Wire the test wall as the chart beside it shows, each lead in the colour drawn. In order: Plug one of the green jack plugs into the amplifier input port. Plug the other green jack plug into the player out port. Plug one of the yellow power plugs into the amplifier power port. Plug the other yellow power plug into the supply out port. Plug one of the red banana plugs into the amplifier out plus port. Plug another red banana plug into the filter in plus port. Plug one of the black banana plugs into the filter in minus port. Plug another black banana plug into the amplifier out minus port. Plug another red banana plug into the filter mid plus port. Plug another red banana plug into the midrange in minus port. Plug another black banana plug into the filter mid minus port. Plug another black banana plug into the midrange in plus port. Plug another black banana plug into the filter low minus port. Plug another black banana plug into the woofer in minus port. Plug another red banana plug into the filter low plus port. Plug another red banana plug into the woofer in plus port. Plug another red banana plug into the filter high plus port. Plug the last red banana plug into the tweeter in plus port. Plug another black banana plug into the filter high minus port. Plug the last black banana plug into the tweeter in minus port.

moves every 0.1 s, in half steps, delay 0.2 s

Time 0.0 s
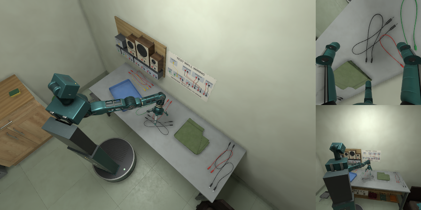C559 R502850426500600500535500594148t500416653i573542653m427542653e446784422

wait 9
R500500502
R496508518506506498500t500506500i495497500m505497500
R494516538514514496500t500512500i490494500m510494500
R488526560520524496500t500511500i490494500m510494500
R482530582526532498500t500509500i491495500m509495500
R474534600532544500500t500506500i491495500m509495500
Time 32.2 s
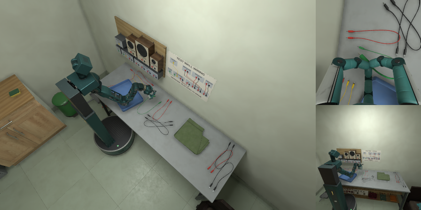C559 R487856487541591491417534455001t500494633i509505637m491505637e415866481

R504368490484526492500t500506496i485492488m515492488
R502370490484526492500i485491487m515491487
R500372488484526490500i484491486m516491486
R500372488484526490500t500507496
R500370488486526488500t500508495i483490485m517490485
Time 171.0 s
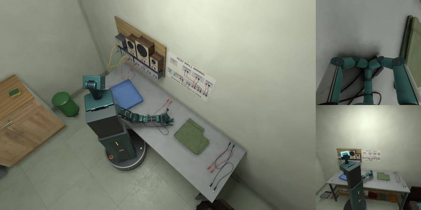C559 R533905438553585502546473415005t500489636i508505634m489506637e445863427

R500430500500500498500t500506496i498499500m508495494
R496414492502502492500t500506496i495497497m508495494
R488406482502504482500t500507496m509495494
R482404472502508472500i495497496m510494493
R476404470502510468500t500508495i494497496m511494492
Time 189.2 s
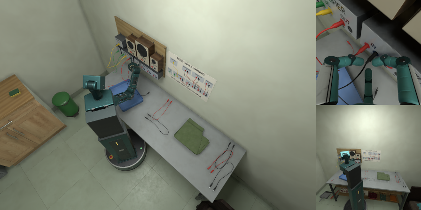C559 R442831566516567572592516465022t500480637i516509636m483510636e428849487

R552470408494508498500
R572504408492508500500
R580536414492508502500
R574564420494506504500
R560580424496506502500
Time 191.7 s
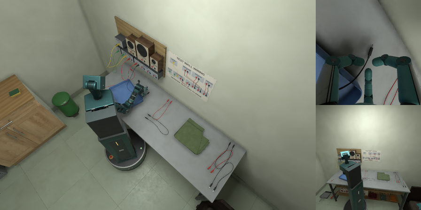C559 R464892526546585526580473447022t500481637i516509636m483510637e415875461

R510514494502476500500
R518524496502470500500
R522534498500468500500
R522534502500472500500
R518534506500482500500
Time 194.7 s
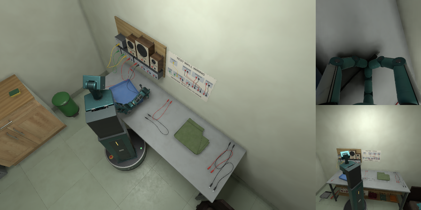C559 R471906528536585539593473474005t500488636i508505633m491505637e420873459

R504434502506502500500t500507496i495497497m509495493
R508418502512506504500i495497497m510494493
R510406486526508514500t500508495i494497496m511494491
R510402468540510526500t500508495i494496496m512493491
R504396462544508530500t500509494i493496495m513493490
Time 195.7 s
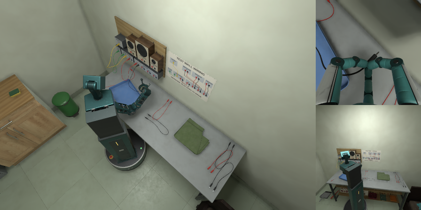C559 R470861522521572567592509462001t500489636i505503633m491505637e432869454

R450392536504498506500t500512491i490494491m517490485
R442400540504496506500t500513490i489493490m518490484
R432410548504494506500t500514489i488493489m519489483
R424420554504494506500
R416436562504498504500i487493489
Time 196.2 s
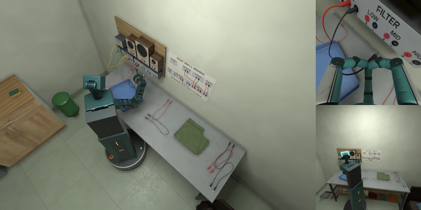C559 R457833531516570570592515463001t500490637i505503633m491505637e441857466

R410452568504500502500
R406470574506500500500
R404484574508502500500
R404506572t500515488i486492487m521488481
R406524572t500517486i484491485m523487478
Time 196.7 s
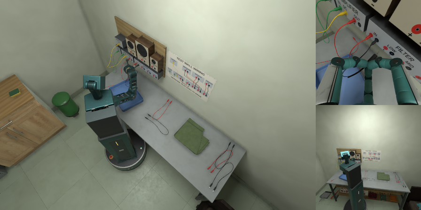C559 R434819548514567573592519465001t500490637i505503634m491505638e433848485

R412546572500498500500t500518486i484491484m523487477
R426560570498496500500t500518485i483490483m524486476
R458558570496496498500t500519484m525486475
R492546570496496496500i482490482m525486474
R518528558i482489481m526485473
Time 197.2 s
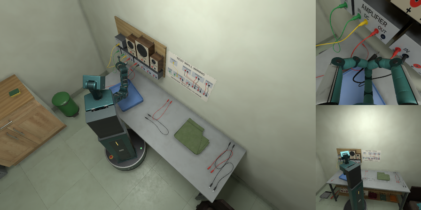C559 R411829568513567573592519466000t500490637i505503634m491505638e412853493

R530510542
R524500522
Ri483490483m524486475
Rt500515488i486492488m521488481
Ri487492488m520488481
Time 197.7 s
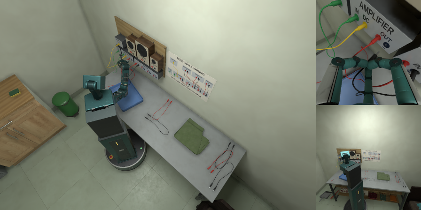C559 R415834579513568572593517467000t500490637i505503634m491505638e410851495

R502500500
R508500506500502500500
R514502514
R516502518500504500500
R516500518
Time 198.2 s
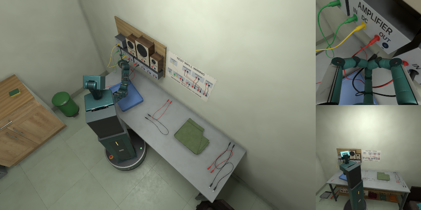C559 R416834580514568572593517466000t500490637i505503634m491505638e411851495

R516500518
R514500514
R512500512
R510498510
R508498508
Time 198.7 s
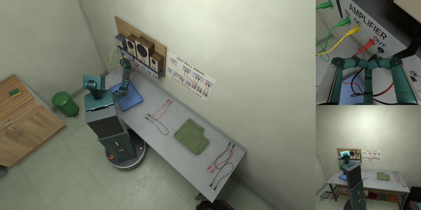C559 R420835584515568572592517465000t500490637i505503634m491505638e412848496

R506500506
R504500504
hold
R502500502t500516487i486492486m521488479
Rt500518486i484491484m523487477
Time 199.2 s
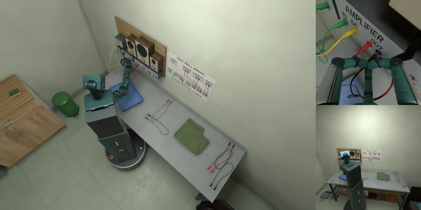C559 R421834586515568572592517465000t500490637i505503634m491505638e413847497

Rt500520483i481489480m526485472
R506500506
R512500512
R516500514
R516502516
R516502516502502498500
R518502516
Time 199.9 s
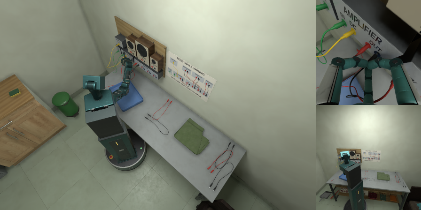C559 R422834587514569571592517465000t500490637i505503634m491505638e414846498

R516502516
hold
hold
R506500506
R502500500
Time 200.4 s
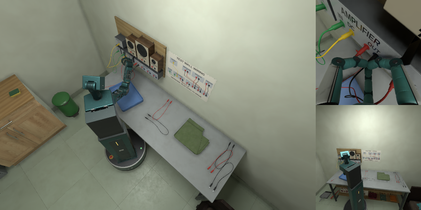C559 R423834588515568572592517465000t500490637i505503634m491505638e414845498

R498500498
R496500496
hold
R496500496t500519484i483490482m524486475
Rt500520482i481489480m526485472
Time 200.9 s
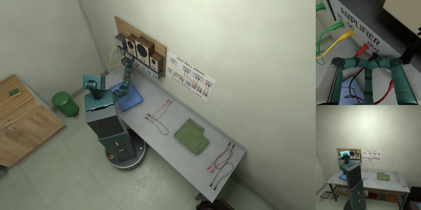C559 R423834588516568572592517464000t500490638i505503634m491505638e414846498

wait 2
R496498498t500514488i487493487m519489481
R498498498t500501495i500500497m505497492
R498496496t500492499i510506502m494504498
R498492492t500490499i511507502m492505498
R496484484t500490501i510506503m491505500
R496476472t500497501m495503501
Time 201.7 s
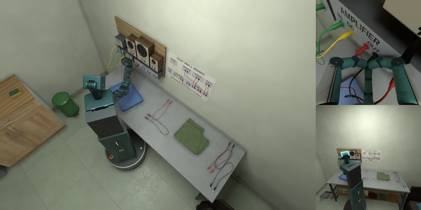C559 R423834588515568572592517465008t500486636i509505634m490506635e414846498

R494458454m499501501
R498444434498504504500
R530452420498516512500
R566470412498530520500
R590496412498536526500
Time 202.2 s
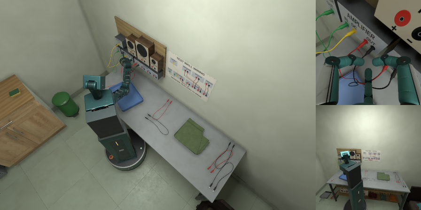C559 R423824576516568572591518463022t500481637i517510636m483510637e416845497

R598516418500540528500
R598534424502540526500
R594548426504538524500
R590558428506536522500
R588564428506536520500
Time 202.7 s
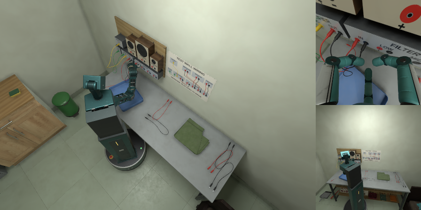C559 R447827554523572566567537436022t500481637i517510636m484509637e428851486

R584566430504536518500
R584568430504538520500
R582568428506538520500
R582568426506540520500
R582566426504540520500
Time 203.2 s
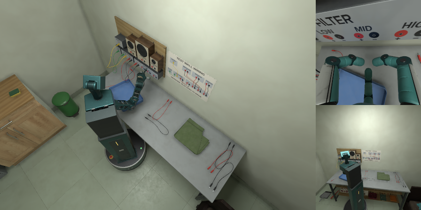C559 R470844535530574561534551421022t500481637i517510636m484509637e431865466

R582566428504538520500
R582568428504538520500
R584568428504540520500
R584564430504542522500
R584564428502542522500
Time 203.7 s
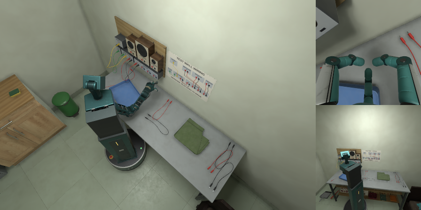C559 R492862515535578552495558418022t500481637i517510636m484509637e428872451

R584564428502542524500
R584566434504542524500
R576568452504538520500
R564570472504528514500
R544562496502516506500
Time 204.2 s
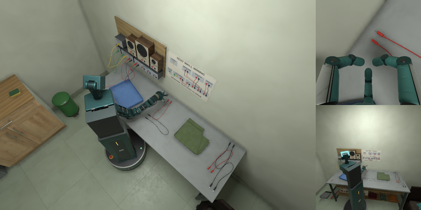C559 R515880497535584542453554431022t500481637i517510636m484509637e430873444

R526548512
R510526514
hold
R500498502
hold
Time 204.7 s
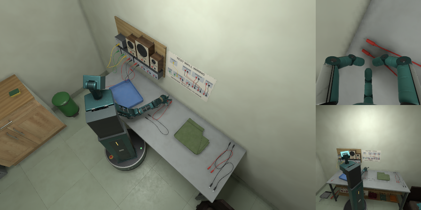C559 R524892496535585539443553437022t500481637i517510636m484509637e433871444

R500502502
R504512506500496500500
R508524512500490500500
R512530514500486500500
R512534514500486500500
R512534514500490500500
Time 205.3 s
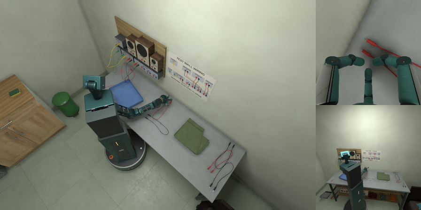C559 R524895498534585541446553435022t500481637i517510636m484509637e434871444

R510530516500494498500
R508524514
R506518510
R504512506
R502508504
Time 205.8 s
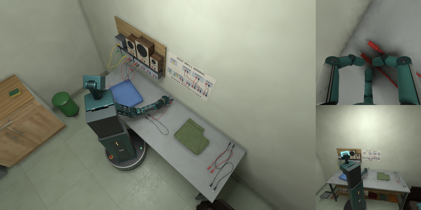C559 R527903502531585543451553430022t500481637i517510636m484509637e438868445

hold
hold
hold
hold
hold
